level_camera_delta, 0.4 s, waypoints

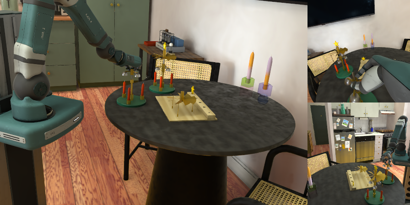R -80 374 1403, -5 64 76, 100 -1 8, 5, tips 16 31 124, 16 58 126, 7 45 66. Base. Camera 1296, 2 36 93, 100 -5 0

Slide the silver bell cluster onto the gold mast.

R500522500514506502495t501505499i501494498m500500500 B501500500
